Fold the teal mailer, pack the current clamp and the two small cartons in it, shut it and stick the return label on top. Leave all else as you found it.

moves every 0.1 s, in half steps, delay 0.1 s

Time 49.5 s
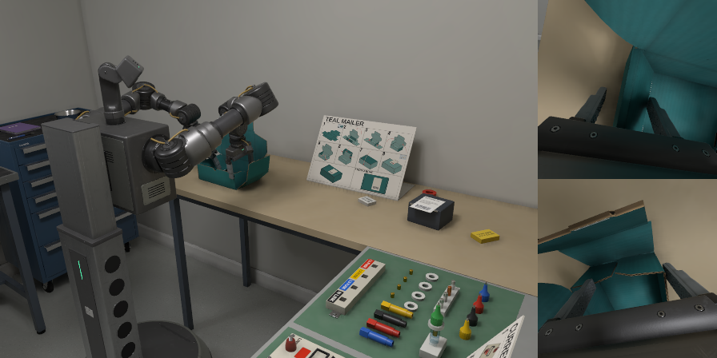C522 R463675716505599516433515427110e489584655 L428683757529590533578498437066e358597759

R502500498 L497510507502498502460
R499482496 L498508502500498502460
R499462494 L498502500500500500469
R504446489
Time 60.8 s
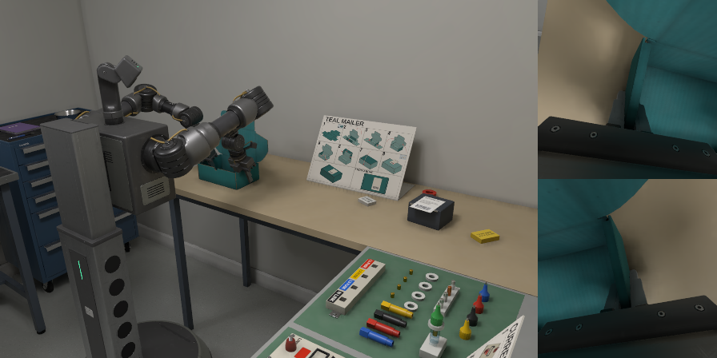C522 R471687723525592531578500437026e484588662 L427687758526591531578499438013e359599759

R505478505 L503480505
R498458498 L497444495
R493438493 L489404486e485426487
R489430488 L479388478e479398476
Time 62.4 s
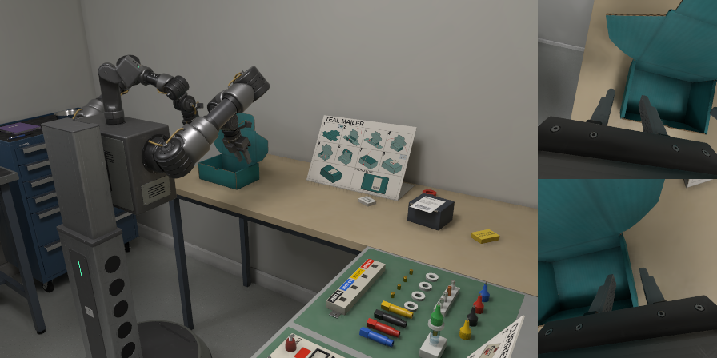C522 R468664719528590534578500437040e481571654 L421651753527590534578500438040e349567750

hold
hold
L500500498
B500500496
B500500488
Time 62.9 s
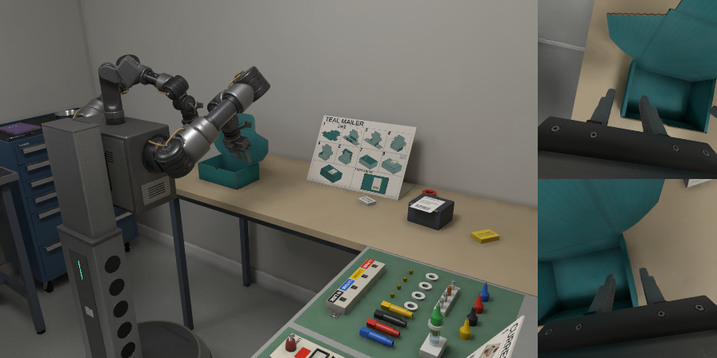C522 R468664718528590534578500437040e482571653 L421651753528590534578500438040e349567750

B500500478
B500500470
R504500497 L504500497 B500500462
R502500498 B500500453
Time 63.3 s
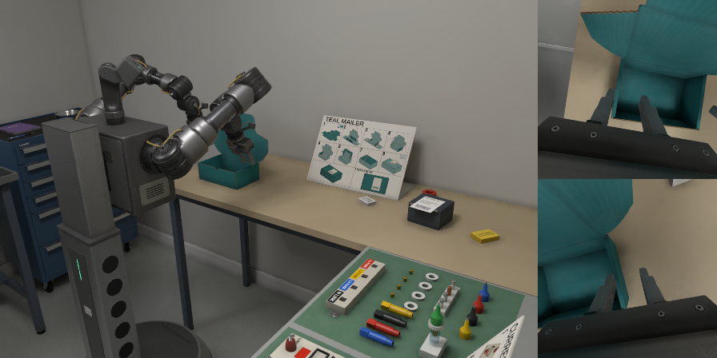C522 R475664710530590532573500432040e484571642 L430651748530590532574500432040e360567750

B500500446
R502500498 L502500498 B500500439
B500500434
B499500429
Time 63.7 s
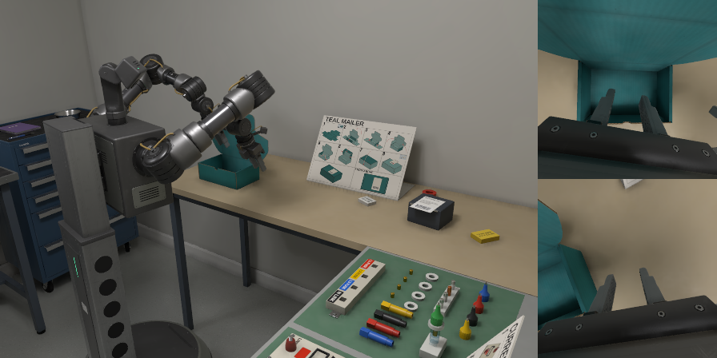C522 R488664689535590526560500420040e485571619 L450651733535590526561500421040e384567748

R500500498 B499500425
B500500421
B500500420
L502500500 B500500419
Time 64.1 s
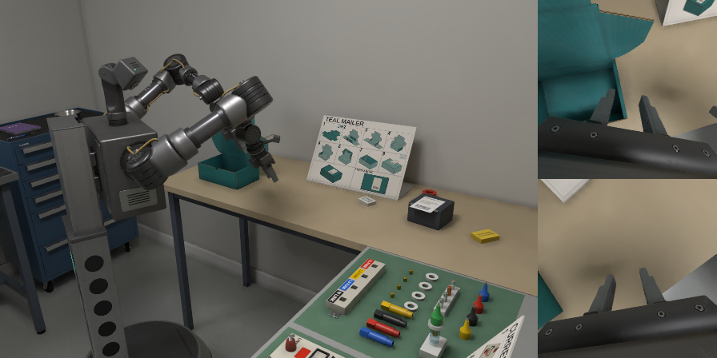C522 R500664656540590517540500408040e481571589 L473651709540590517541500409040e412567738

B499500420
B499500421
B500500424
B500500427
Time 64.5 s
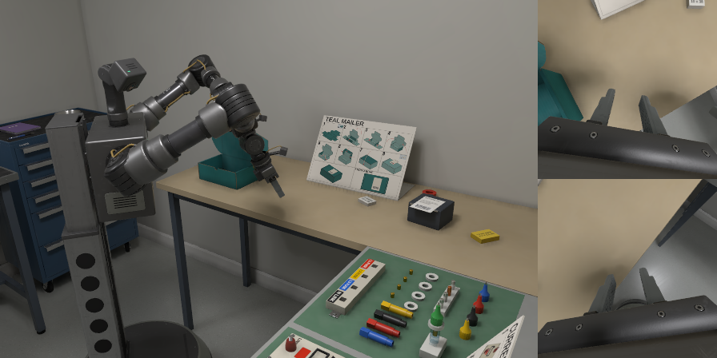C522 R503664621543590507517500401040e469571560 L491651678543590507517500402040e438567721

B499500431
B499500436
B500500443
B500500449
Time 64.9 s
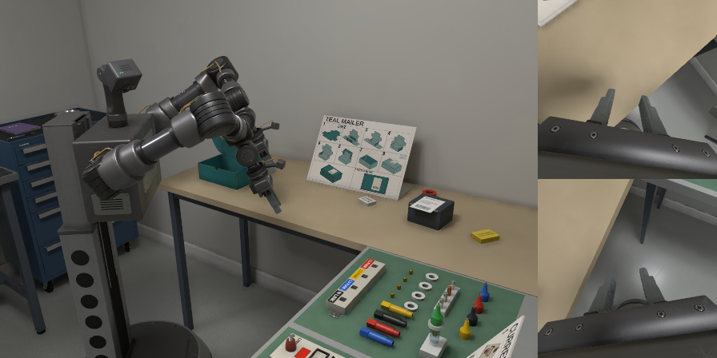C522 R499664588544590497494500400040e454571539 L500651646544590497495500400040e456567703

L498500502 B500500457
R501500504 L499500504 B500500466
B500500474
B500500482
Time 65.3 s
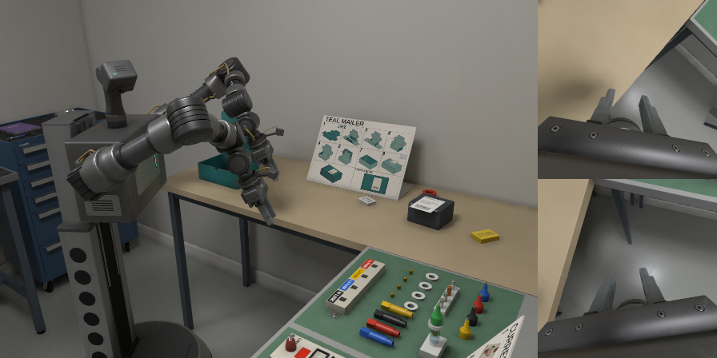C522 R495664573543590492483500401040e444571529 L501651631543590493483500401040e464567692

R500500502 L501500504 B500500492
R500500502 B503500499
B510500500
B520500501
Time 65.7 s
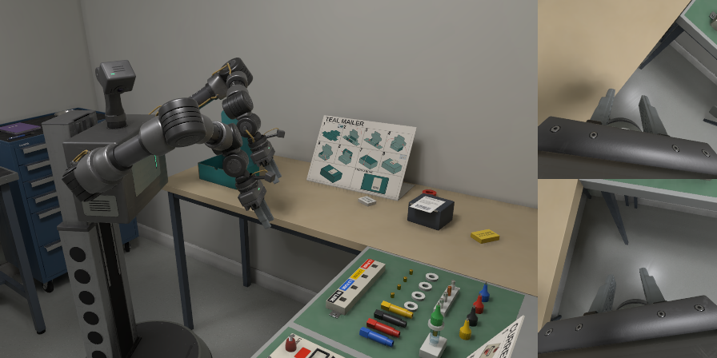C522 R494664570543590492481500402040e445571528 L502650629543590492482500402040e467567690

B531500502
B540500503
B547500503
L502502500 B554500502
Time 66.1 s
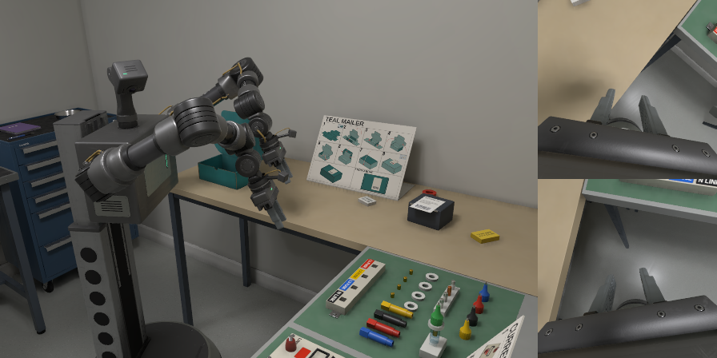C522 R512664568543590492481500402040e461571525 L520651626543590492482500402040e484567688

B559500502
B564500501
B566500501
B566500500
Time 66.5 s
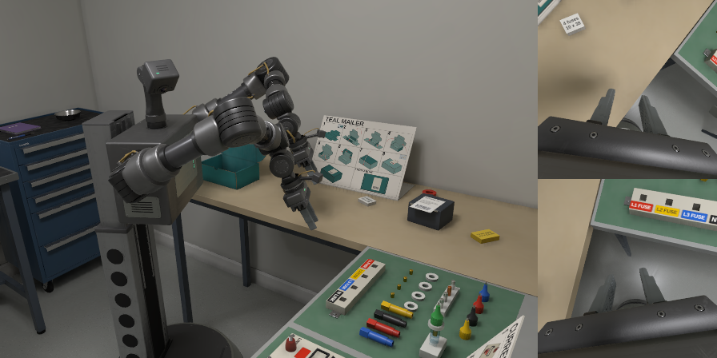C522 R539664564543590492482500402040e488571521 L547651622543590492482500402040e511567684

B568500500
B566500500
B561500500
B557500500
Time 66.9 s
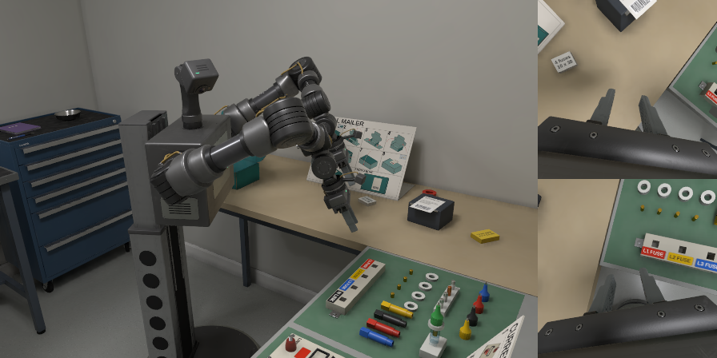C522 R568664559543590492482500402040e517571517 L576651617543590492482500402040e539567680

B552500500
B543500500
B535500500
B527500500
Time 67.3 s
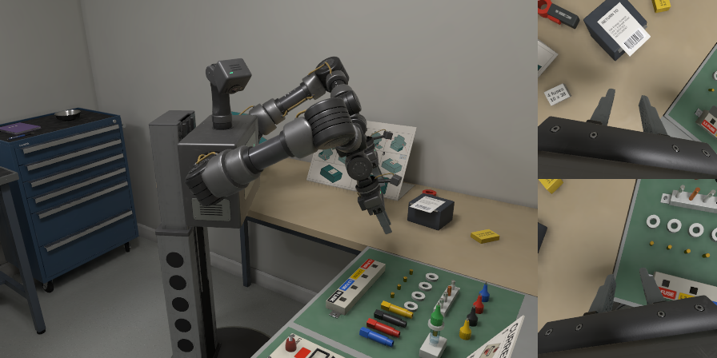C522 R586664557543590492482500402040e537571514 L594651615543590492482500402040e559567677

B517500500
B508500501
B509500508
B521500523
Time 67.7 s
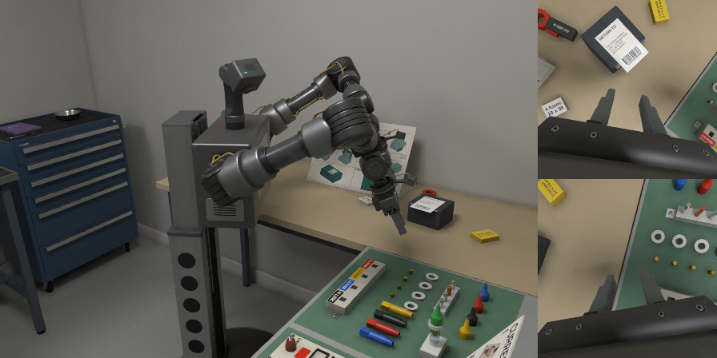C522 R593664557543590492482500402040e544571514 L600651615543590492483500402040e564567677

L503502504 B535501541
R513508505 B546502555
B552503561
R503500505500498500500 L503500505 B553503562
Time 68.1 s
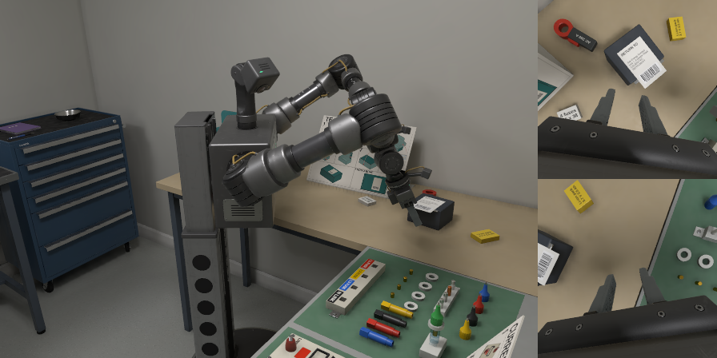C522 R615664573544590498495500400040e575571527 L614651632544590498496500400040e571567691

B546503554
B535502541
B521501524
R495496495 L494496493
